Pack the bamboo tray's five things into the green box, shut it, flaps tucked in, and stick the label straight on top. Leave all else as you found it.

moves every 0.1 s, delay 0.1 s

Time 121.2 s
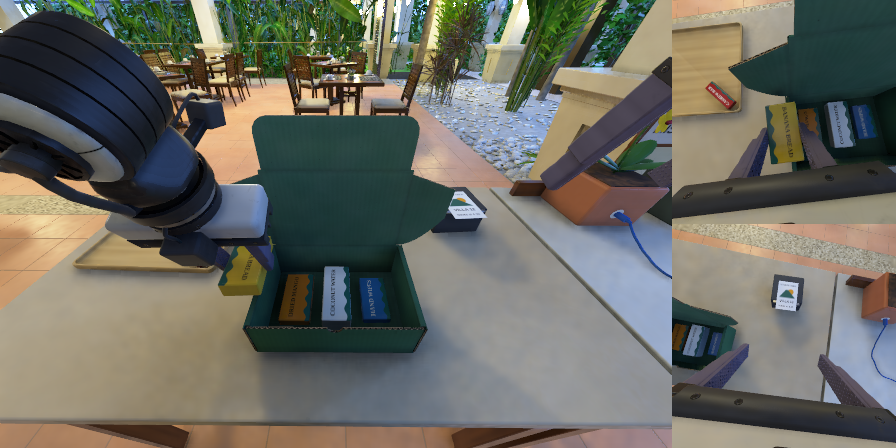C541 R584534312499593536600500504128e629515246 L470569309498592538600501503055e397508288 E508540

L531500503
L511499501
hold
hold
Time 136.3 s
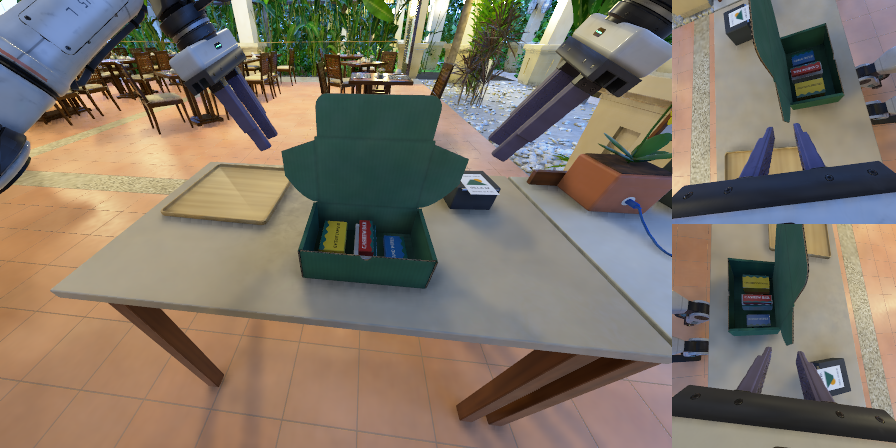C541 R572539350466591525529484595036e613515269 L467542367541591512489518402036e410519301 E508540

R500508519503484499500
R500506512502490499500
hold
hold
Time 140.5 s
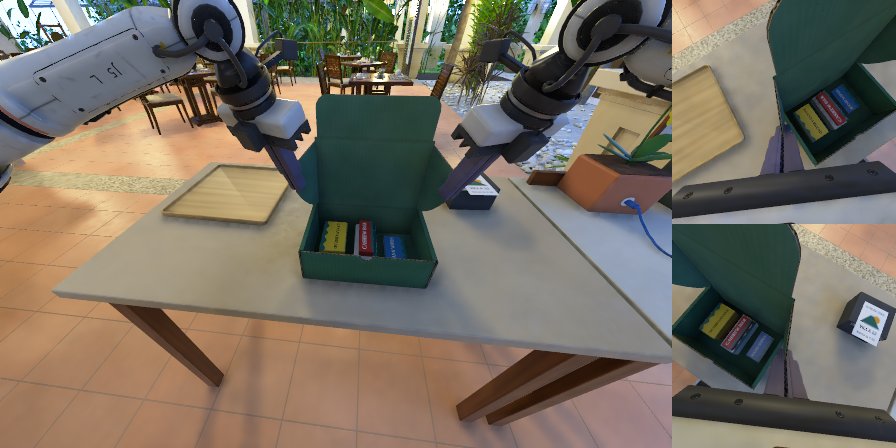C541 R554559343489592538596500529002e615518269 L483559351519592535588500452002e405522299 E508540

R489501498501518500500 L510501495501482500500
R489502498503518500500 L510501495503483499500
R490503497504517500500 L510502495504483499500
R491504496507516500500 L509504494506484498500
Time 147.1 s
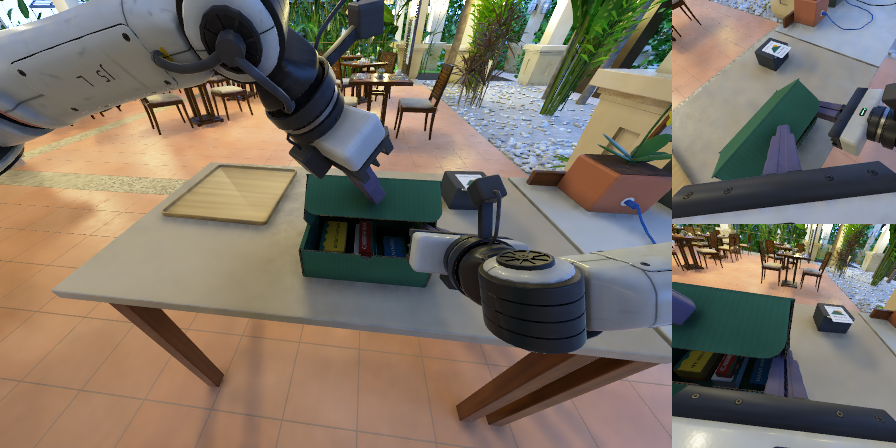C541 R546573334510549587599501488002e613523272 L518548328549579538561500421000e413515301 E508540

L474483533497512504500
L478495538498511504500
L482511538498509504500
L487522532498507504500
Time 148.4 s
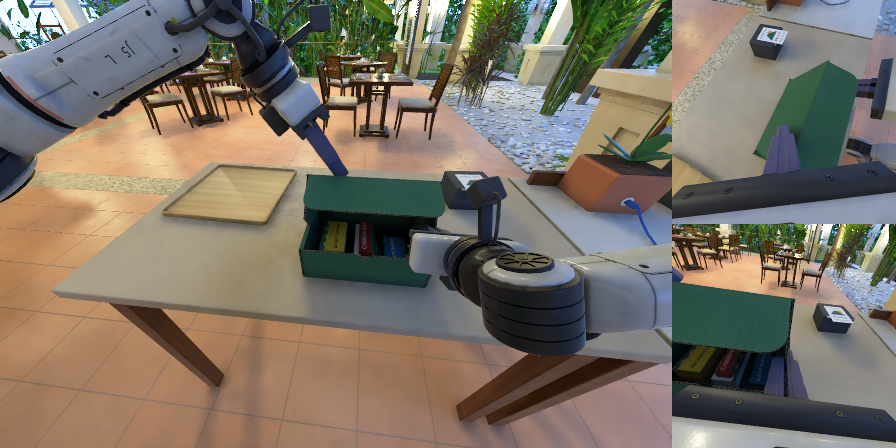C541 R547573334510549587599501488012e613523272 L505550347549585522542499409000e410522301 E508540

R499500493496500501500
R498499481489500501500
R501497474484500501500
R507496474482500502500e511485482
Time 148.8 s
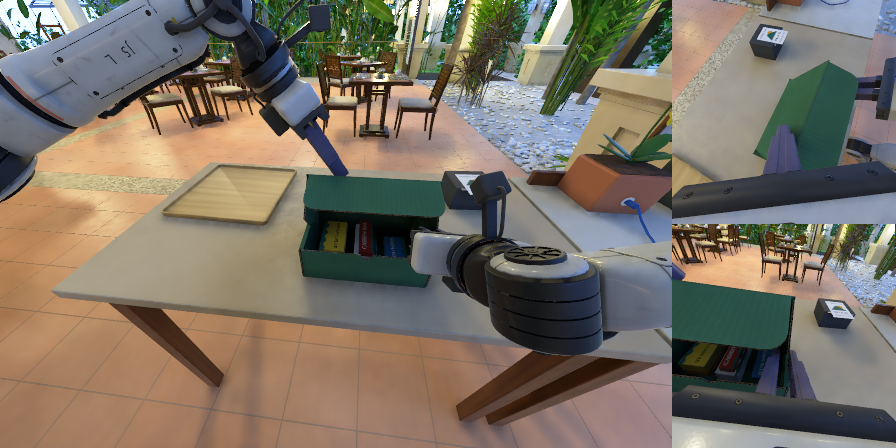C541 R546573330509555583599501488016e613521271 L505550347549585522542499409000e410522301 E508540

R515492479482501502497e517486476
R524484486482500502500e521490469
R521474491482500502500
R509464493482499502500
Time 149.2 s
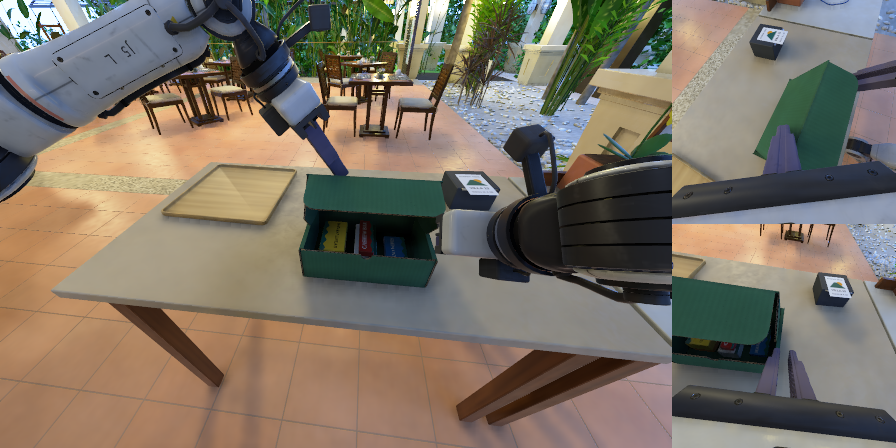C541 R552569321508575565599500488016e621515261 L505550347549585522542499409000e410521301 E508540

R496460495483499501500
R487461498486499501487
R476470503491500501500
R463481508
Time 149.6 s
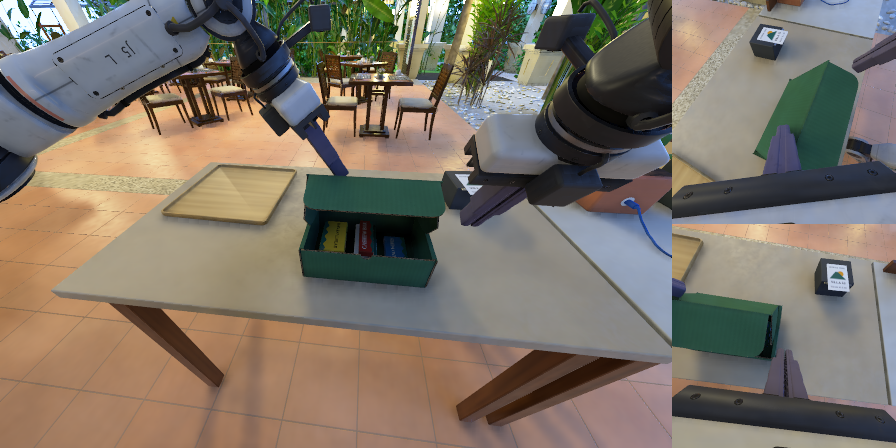C541 R552552319505589545599500490000e617508261 L505550347549585522542499409000e410521301 E508540

R455493511499500500500e462482524
R453503510
R460511507
R473517504
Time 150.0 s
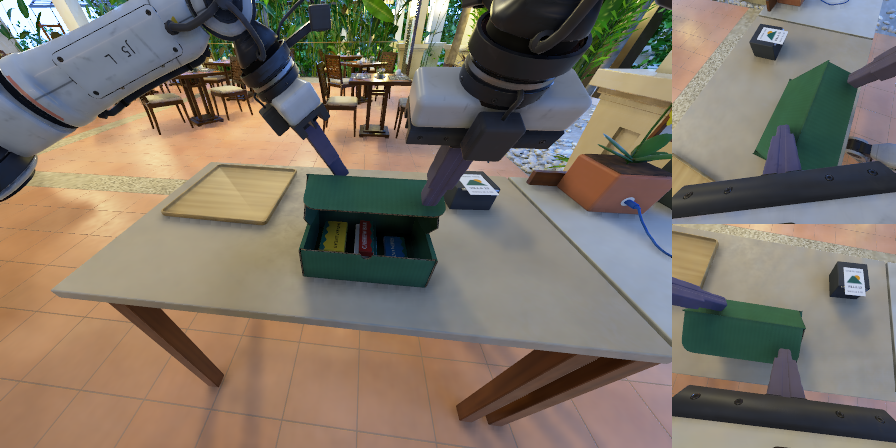C541 R534548323505591541599500490000e601500271 L505550347549585522542499409000e410521301 E508540

R487522500 L499502497
R494526496 L499506493500501500500
R498527495 L499508491
R500524498 L499508491500501500500
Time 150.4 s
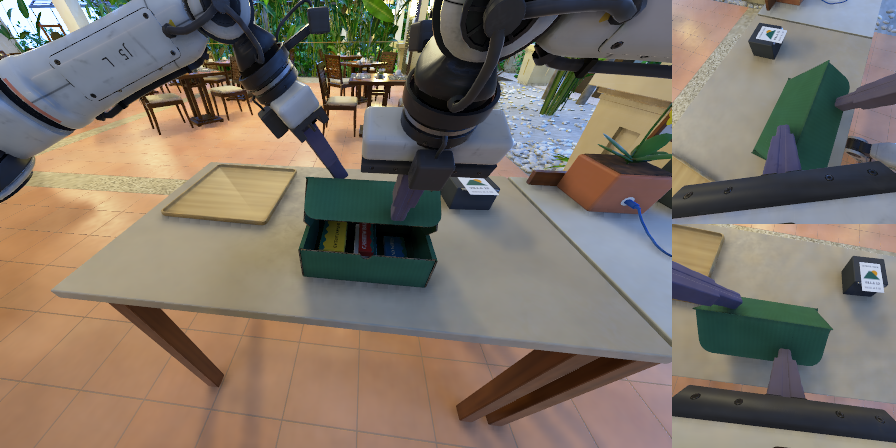C541 R526557323505591542599500489000e596502276 L504551346549585522541500409000e409522301 E508540

R500521501 L499509491
R501519503 L499509491
R500517503 L499510492
R500515500 L499510492
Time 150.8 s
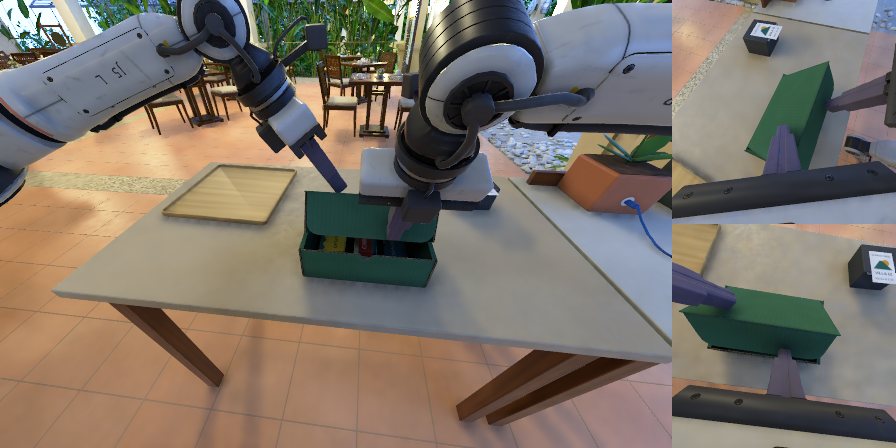C541 R526566323504591542599500490000e597506277 L504555342549585522541500409000e406524300 E508540

R500511499 L499508494
L500504497
hold
hold
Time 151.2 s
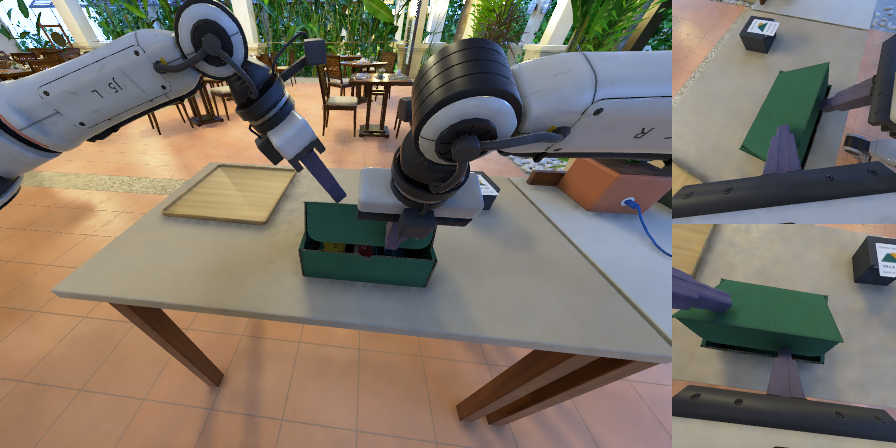C541 R526571322504591542599500490000e597508278 L504558340549584522541500409000e404525300 E508540

R500504500 L500504497
R500509498 L499508494
R500512498 L499509493
R500511498 L499509493
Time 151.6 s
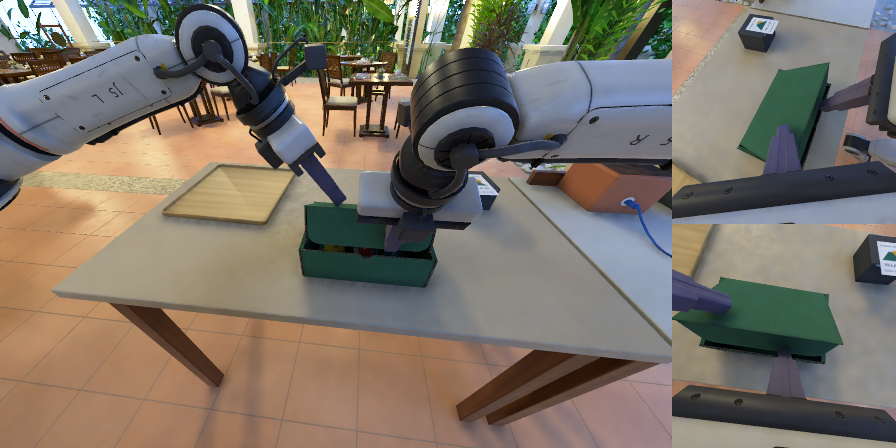C541 R526572322504591542599500490000e597509279 L504559338549585522541500409000e404526299 E508540

R499508499 L499510494
R499504498 L499510495
R500497491e502493496 L499506497
R504490483 L500504498
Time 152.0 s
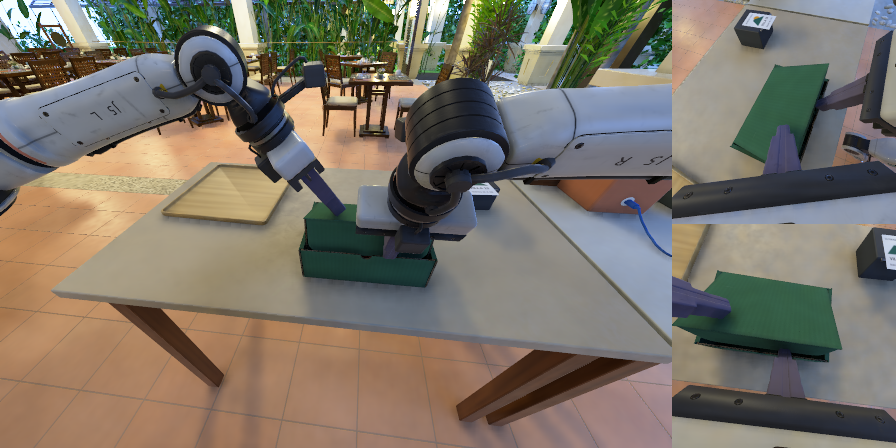C541 R526576321504591542599500490000e597510279 L503563336549584522541500409000e402528299 E508540

R519483484 L499507497
R534478489 L499513496
R543475492 L500516496e496503498
R541476492 L500516497
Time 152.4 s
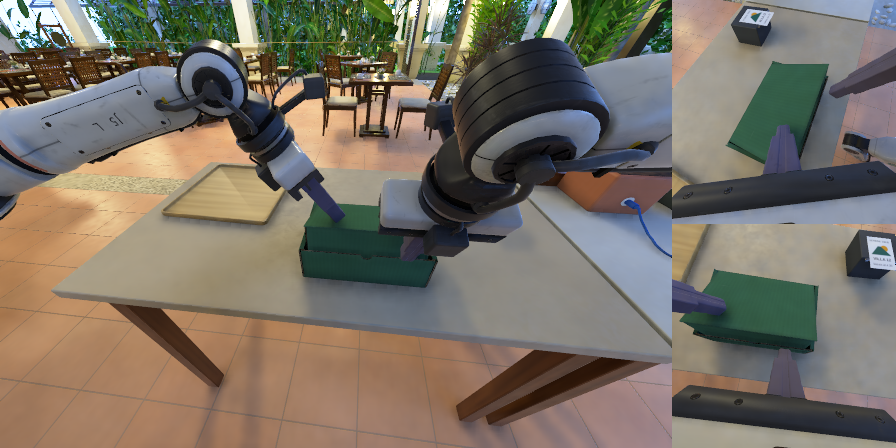C541 R534569315504591542599500490000e605507272 L503566335549585521540500409000e401529298 E508540

R526485495 L500516497
L499517498
L499517499
L500515500
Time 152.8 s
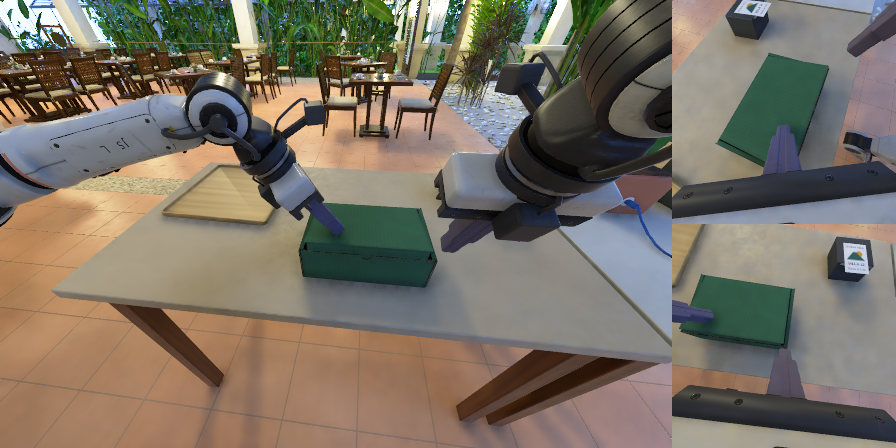C541 R545562313504591542599501490000e615508264 L503573333549585521541500409000e399531298 E508540

R500500500 L500510500
hold
hold
R510501510502494495510 L500487500
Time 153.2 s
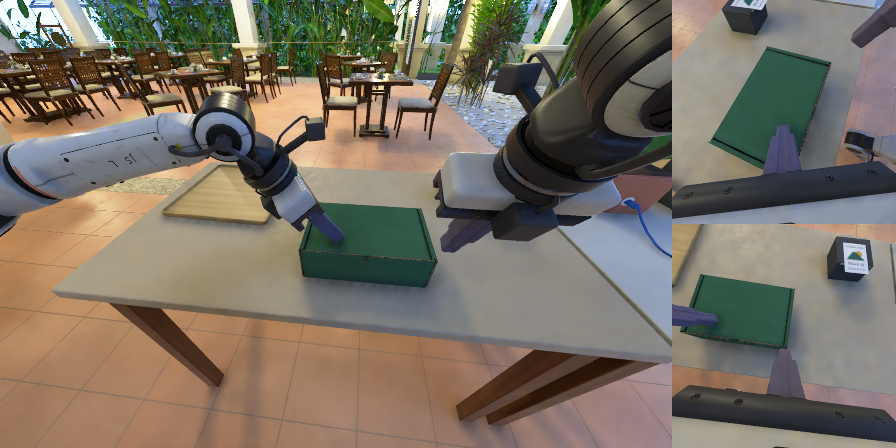C541 R545562313504591542599500490000e614508264 L503577333549585521541500409000e399533297 E508540

R519503519503488490500 L500474501
R523504522503487489500 L499472505501504500500
R523503522504487488514 L498480510501508499500
R522503523504486488500 L496489516500512497500
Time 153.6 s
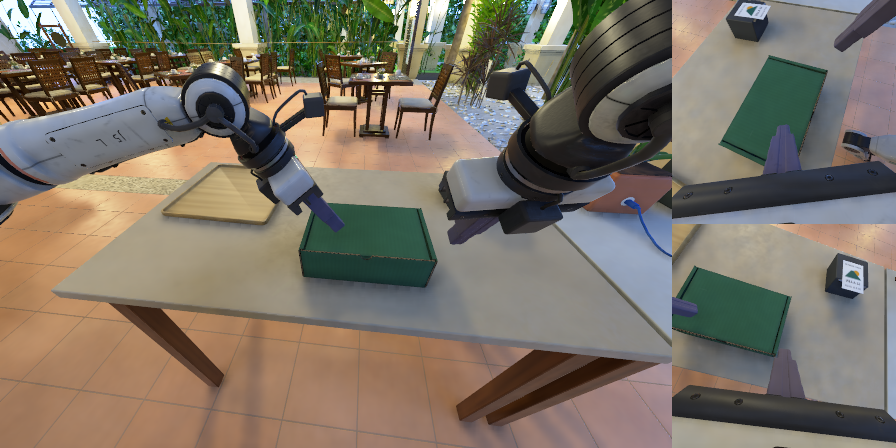C541 R552563319508589546599489503000e616510263 L503569334549585521538500408000e400530298 E508540

R522503523504486489505 L495496520500516496500
R522503523504486489500e508505492 L494500523501518496500
R522503522504486488504 L495500521501517497500
R521502522504486488500 L496500513501511498500
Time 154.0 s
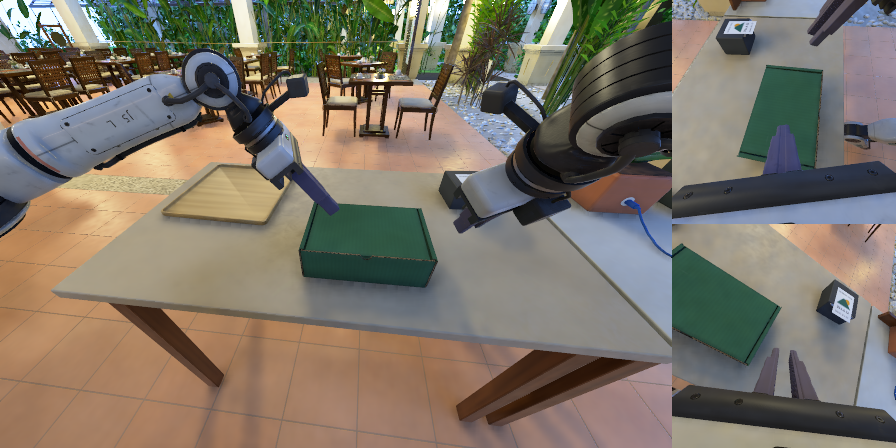C541 R562565329513584553593471523019e620513260 L501566342557582509517499401000e401533299 E508540

R521503522504486489505
R522503522504486489500
R522502522504486489504
R521503522504486489500
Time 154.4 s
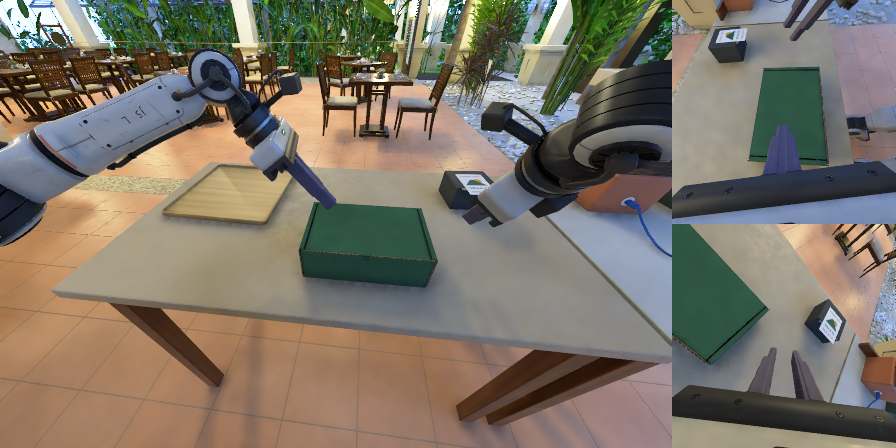C541 R571566339515578561580454539028e624516257 L500566345559581504507500400000e403535300 E508540

R520503522505486488505
R520503522505486488500
R521503522504486489505e507505490
R521502522504486489500
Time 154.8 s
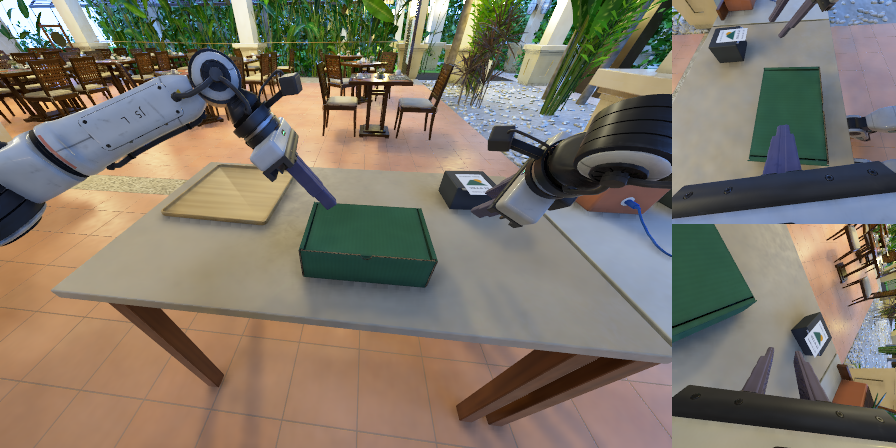C541 R580567349514571569560439551037e627520253 L500566346559581504507500400000e403535300 E508540

R521501522504486489504
R520503521504486489500
R520503522504487488505
R520503522504487488500
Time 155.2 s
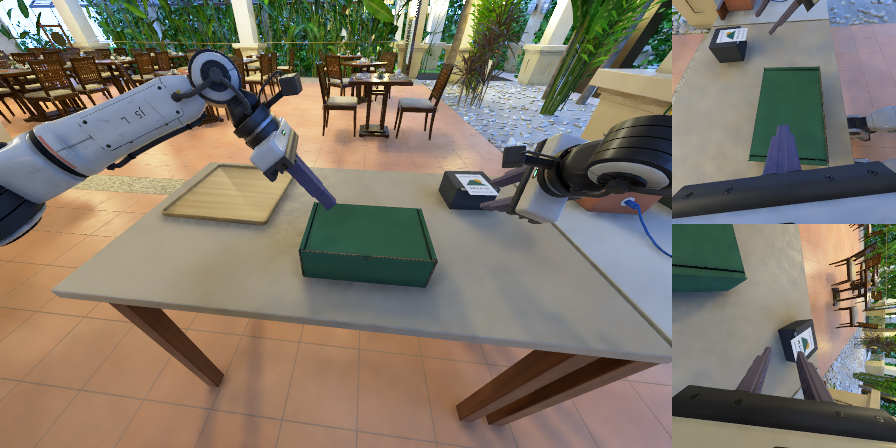C541 R589568359510565575537427558046e630523250 L499566346559581504507500400000e402535300 E508540

R520503522504486489505
R521503521504486489500
R519502519504487489500
R511501512503492493500
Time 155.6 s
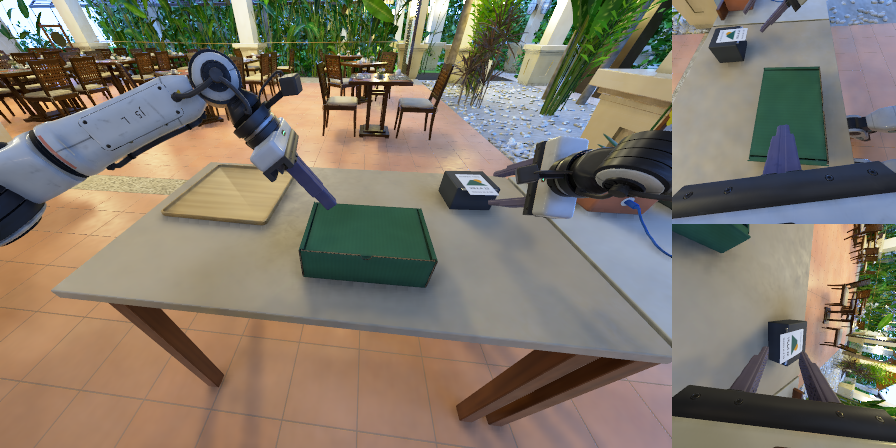C541 R598570369505559580511420559056e631526249 L499566346559581504507500400000e402535300 E508540

hold
hold
hold
hold
hold
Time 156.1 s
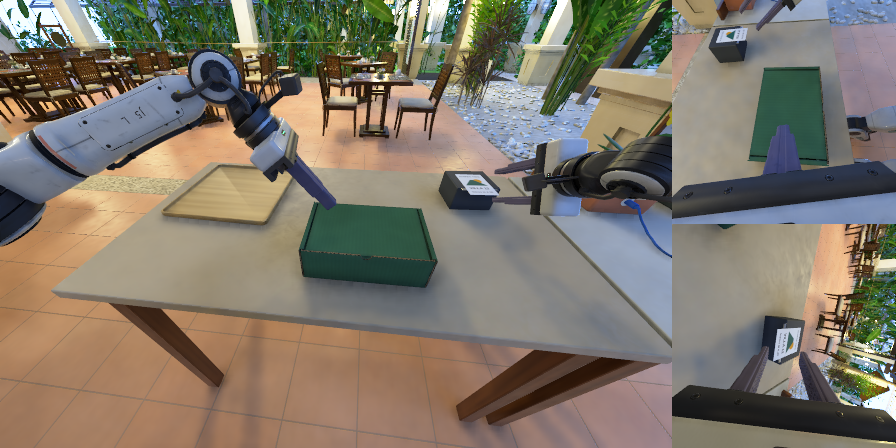C541 R601570372503557582502418557056e631527248 L499566346559581504507500400000e402535300 E508540

L501500501
hold
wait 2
R500507511
R501514521e491499518
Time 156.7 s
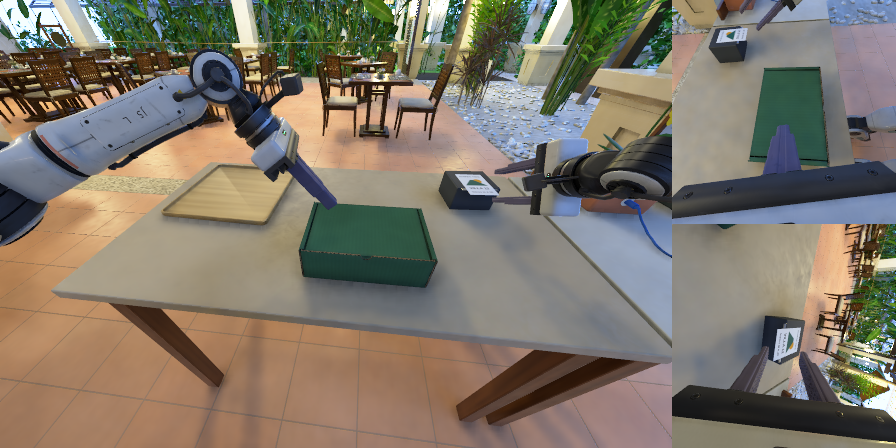C541 R601570372503557582502418557056e631527248 L500566346559581504507500400000e403535300 E508540

R501515522
R501511517
R500510513
R500508512
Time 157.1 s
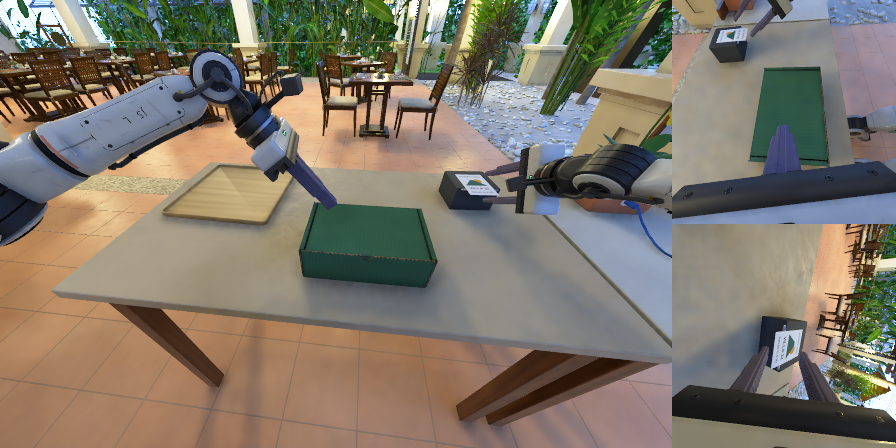C541 R601576380503557582502418557056e627527256 L500566346559581504507500400000e403535300 E508540

R500504507
R501501502
hold
R500500500500500500460
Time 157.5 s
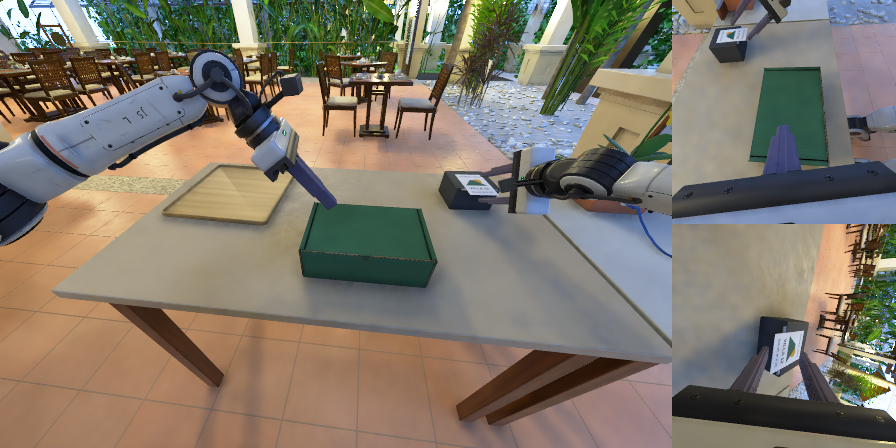C541 R601578383503557582502418557056e626528259 L500566346559581504507500400000e403535300 E508540

R500500500500500500460
R500500500500500500460
hold
R500500500500500500460
R500499500500499500473
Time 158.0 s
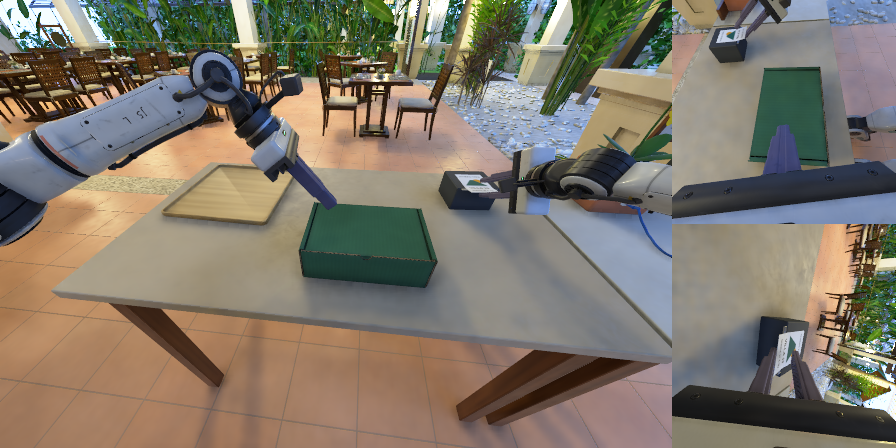C541 R601578383503557582502418557017e626528259 L500566346559581504507500400000e403535300 E508540

R500501502
hold
hold
hold
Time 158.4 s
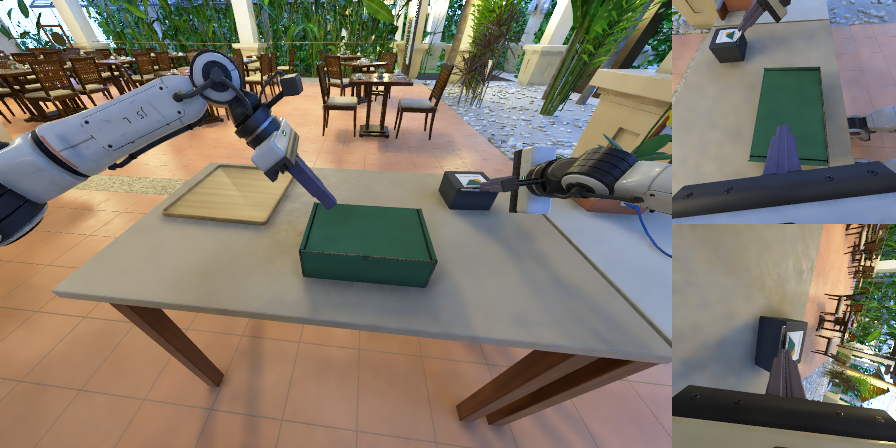C541 R602578384503557582502418557000e626528258 L500566346559581504507500400000e403535300 E508540

hold
R500493498
R500484497
R499475496
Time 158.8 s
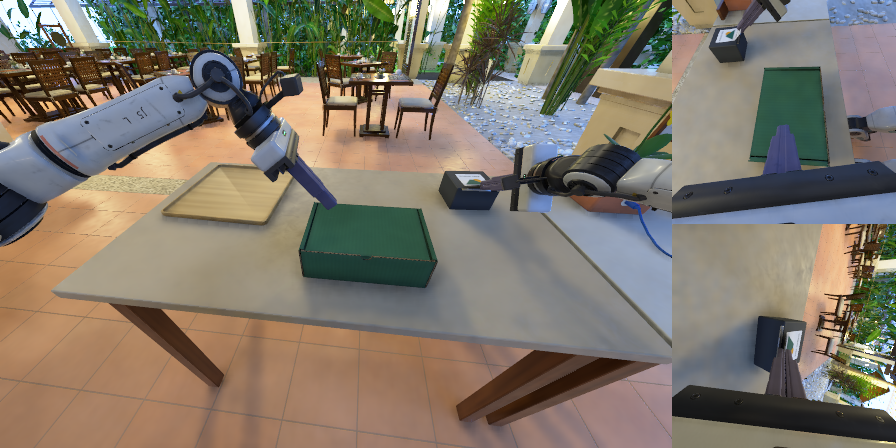C541 R601575383503557582502418557000e626528258 L500566346559581504507500400000e403535300 E508540

R499472495
R500468493
R499465491
R494467489e501486492
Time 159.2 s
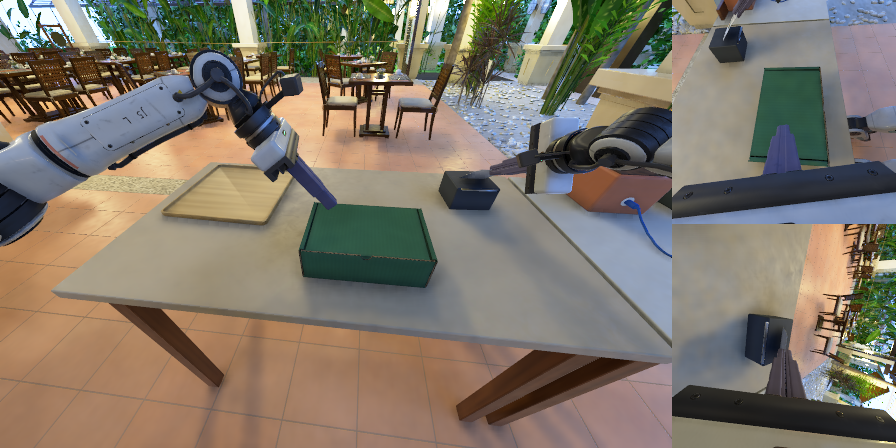C541 R601562381503557582502418557000e627524256 L500566346559581504507500400000e403535300 E508540

R486474487500501500500e500487493
R474484483501501500500e500491495
R462494480502501500500e499494498
R455498478503501500500
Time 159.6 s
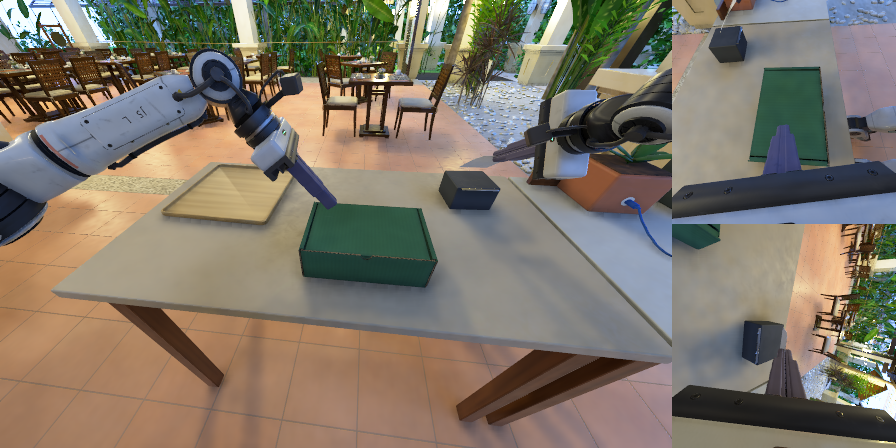C541 R593553374503556583502417556000e627518253 L500566346559581504507500400000e403535300 E508540

R453499477503501500500
R453500477503501500500
R454500477502501500500
R454500477502501500500e485489517
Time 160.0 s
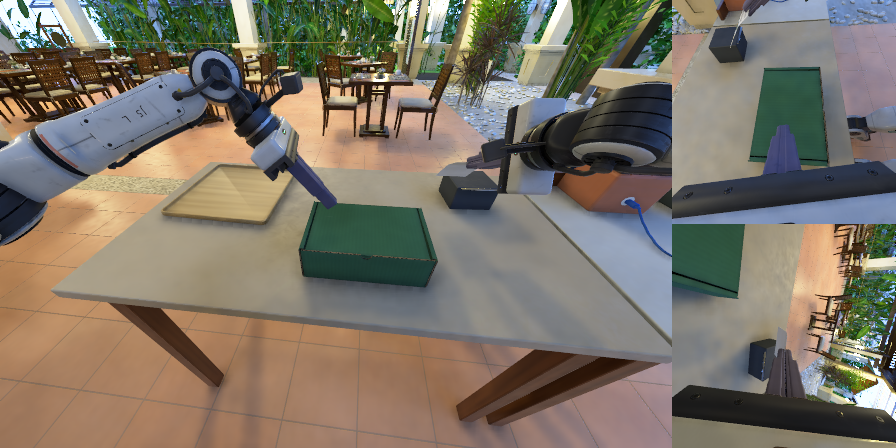C541 R572552364505552585503415552000e625516255 L500566346559581504507500400000e403535300 E508540

R454500477502501500500e482487519
R454500477503501499500e478488522
R453500477503501499500e473488525
R453501477502501500500e469488526
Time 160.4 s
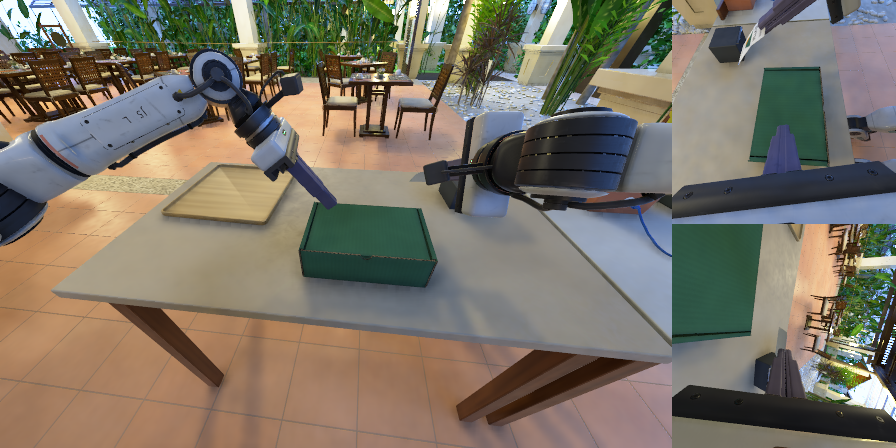C541 R552552353507548587503412548000e617512263 L500566346559581504507500400000e403535300 E508540

R454502477502501500500e464488527
R454503477502501500500e459489527
R454503477503501500500e454491526
R454504477503501500500e450493524
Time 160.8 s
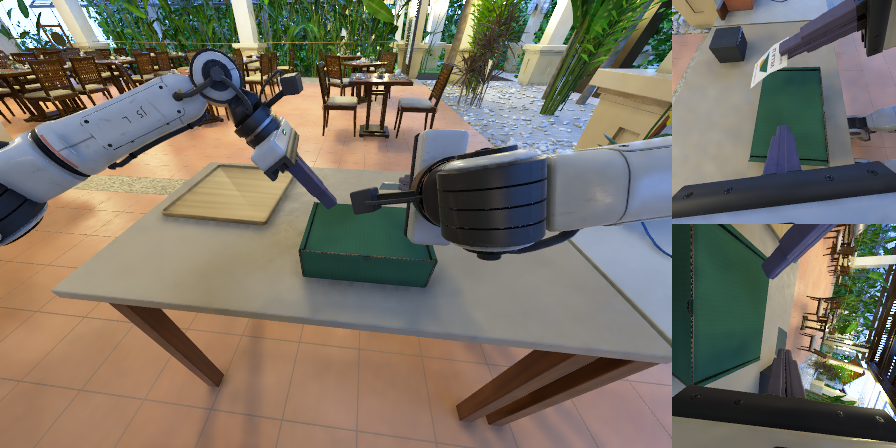C541 R532553343508545589504411545000e602507275 L500566346559581504507500400000e403535300 E508540

R457504479502501500500
R474502487
hold
R500500500
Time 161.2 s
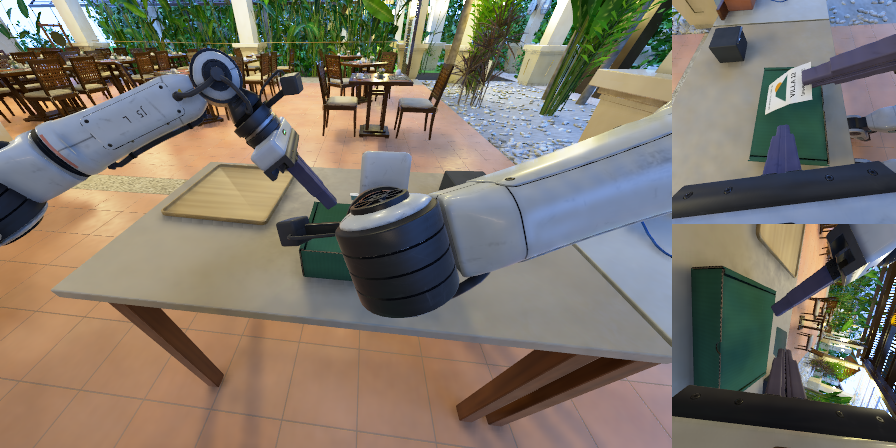C541 R518554335510543590505410542000e583504283 L500566346559581504507500400000e403535300 E508540

hold
R499502500
R500512500
R501522501
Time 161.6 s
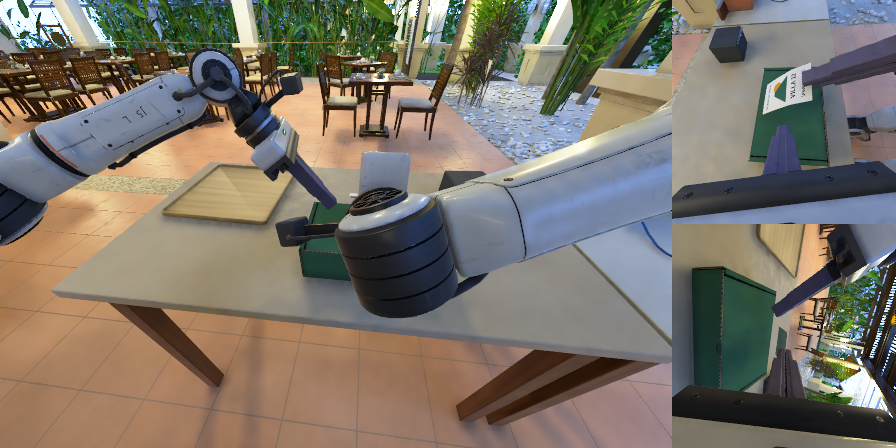C541 R517555336509543590505410542000e583504283 L500566346559581504507500400000e403535300 E508540

R501523500
R500520499
R500517496
R499515494
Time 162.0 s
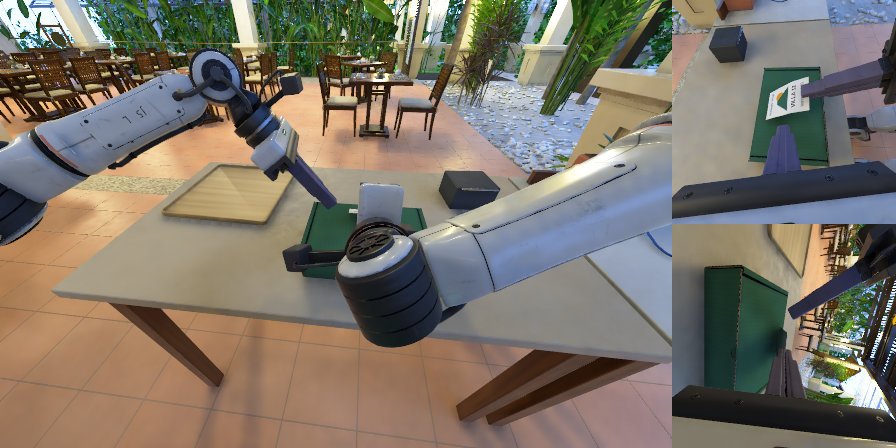C541 R517564335509543590505410542000e581509285 L500566346559581504507500400000e403535300 E508540

R499513493
R499513494e490497501
R500514495e487491499
R499513495e489497501
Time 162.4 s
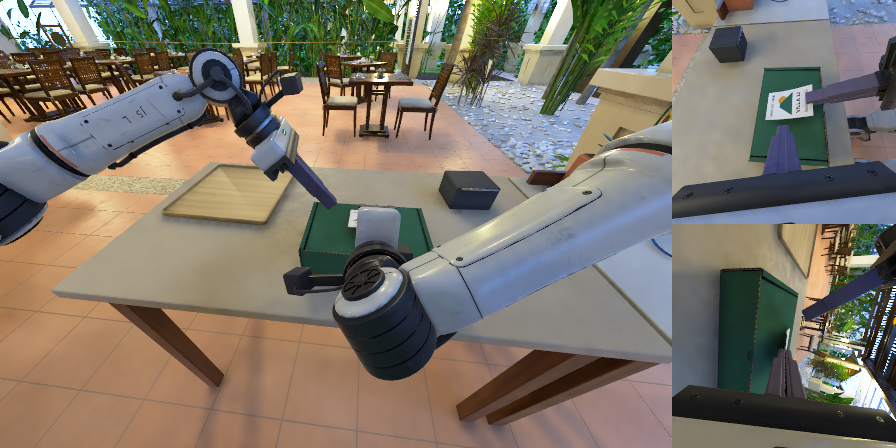C541 R517570333509543590505410542000e578511287 L500566346559581504507500400000e403535300 E508540

R500508497500500500500
hold
hold
hold
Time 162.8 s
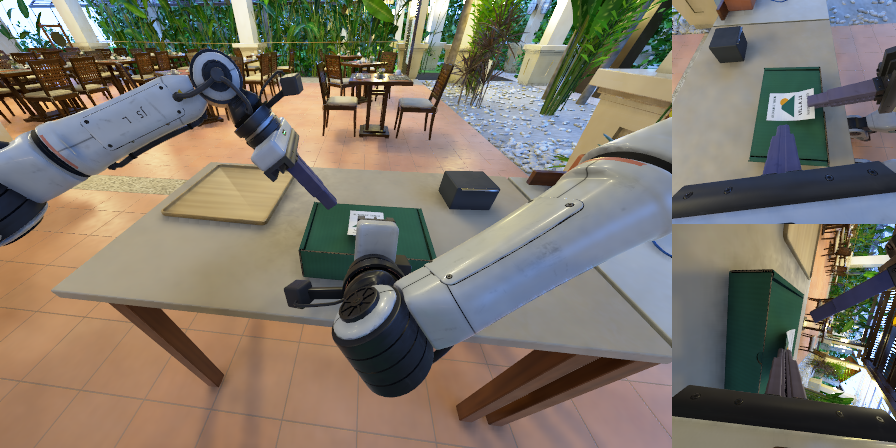C541 R517573331509542590505409542000e575510287 L500566346559581504507500400000e403535300 E508540

R500500500
L503501499
L516505498
L530510496
L536512495
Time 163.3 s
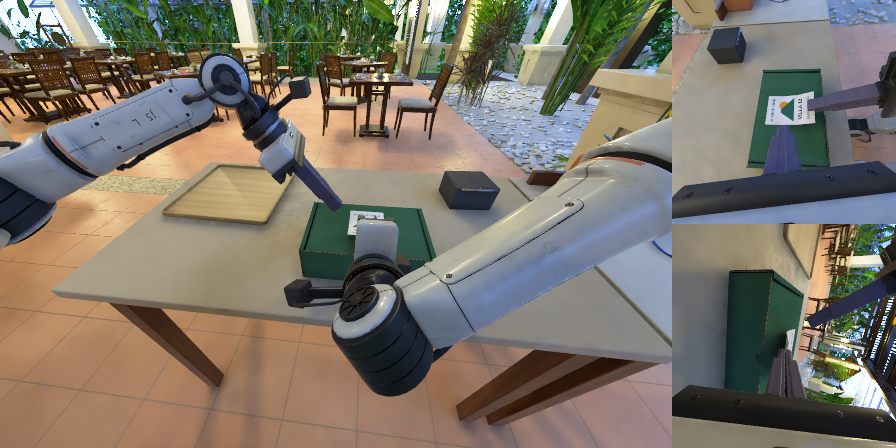C541 R517573332509543590505409542000e575510287 L504568345559581504507500400000e405535301 E508540

L535512495
L529512496
L522513496
L513512498
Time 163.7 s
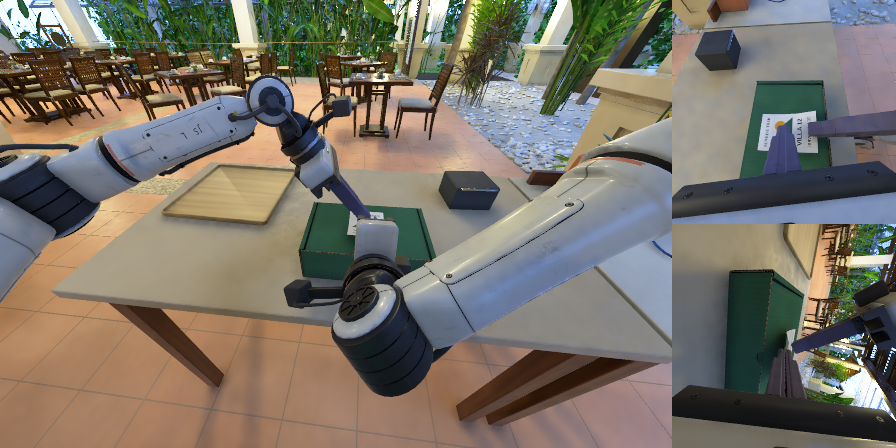C541 R517573331509543590505410542000e575510287 L518573343559581504507500400000e414536305 E508540

L506511501e503501501
L503508510
L503506520
L503505526
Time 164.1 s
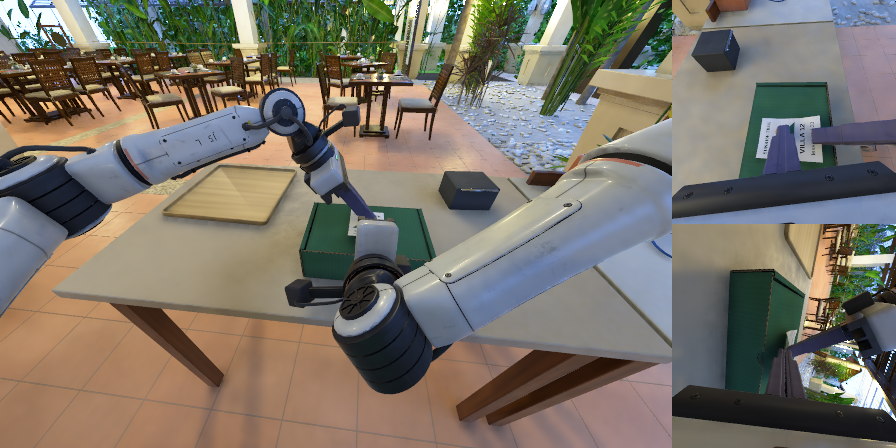C541 R517574332510543590505410543000e576510288 L521576345559580504507499400000e417537306 E508540

R500499500501500500513 L502503525
L501503517
R500501497 L500504508501500500500
R499500490e492492498 L500504503
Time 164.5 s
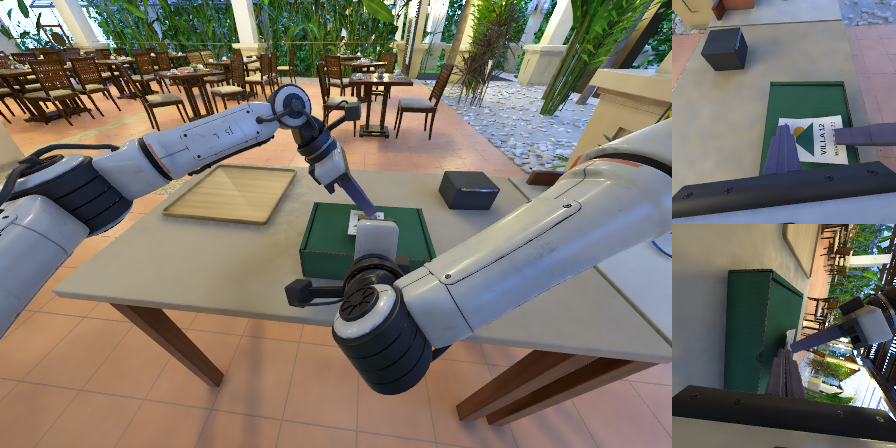C541 R517574332510542590505409542000e575510288 L522577353559581503507499400000e422537308 E508540

R498500483e486485496
R498500482e486488497
R498498484499500500487e488489496
R500490499e499487493
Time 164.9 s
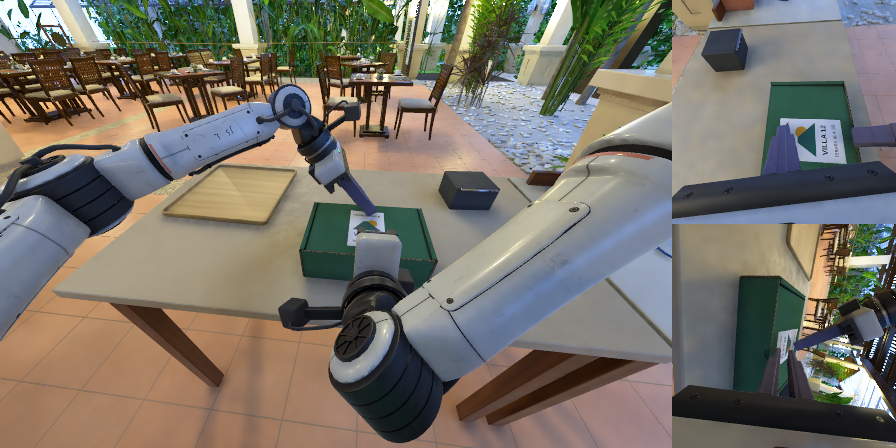C541 R516573325509542590505409542013e571506287 L522577354559580504507500400000e423538308 E508540

R502483515
R504489530
R504500537
R504512531
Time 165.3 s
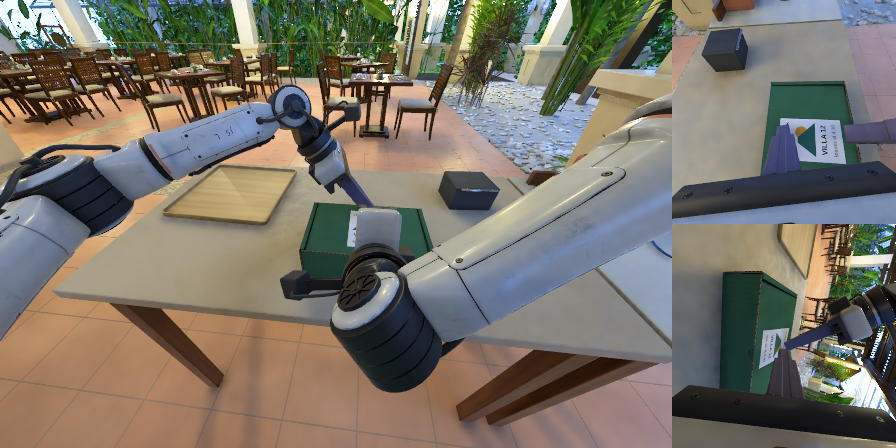C541 R517569333509543590505410542000e574502284 L522577354559580504507500400000e423538308 E508540

R503520520
R501520509
R499515501
R499508493
